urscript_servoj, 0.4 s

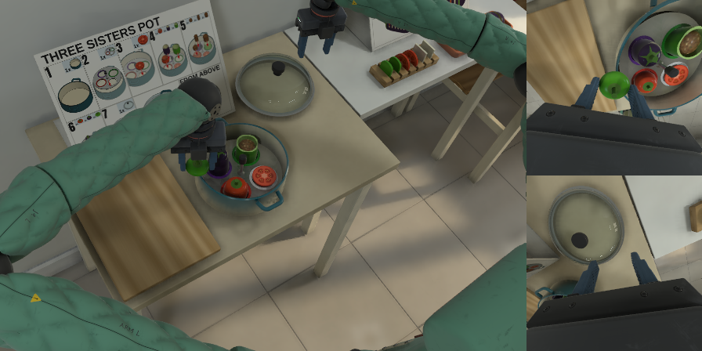R joints 105 25 -96 79 -77 93 -127, 894 -57 961, 0 0 -100, 2 -100 0, 58. L joints -43 125 48 121 111 -78 44, 640 299 926, 0 0 -100, -17 -99 0, 52. Torso joints 458. Base. Camera -20 449 1917, 50 -24 -83, -28 -95 10
servoj([1.8405, 0.4356, -1.6731, 1.3747, -1.3390, 1.6271, -2.2245]) # right
rq_move(120) # right
servoj([-0.7420, 2.1782, 0.8397, 2.1109, 1.9408, -1.3540, 0.7715]) # left
rq_move(135) # left
set_torso([0.458])
set_base([0.000, 0.000, 0.0000])

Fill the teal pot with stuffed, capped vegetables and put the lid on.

servoj([1.8419, 0.4352, -1.6728, 1.3765, -1.3390, 1.6276, -2.2223]) # right
servoj([-0.8158, 2.3751, 0.9097, 2.0055, 2.0109, -1.2905, 0.8312]) # left
rq_move(138) # left
set_base([0.000, 0.000, -0.0002])
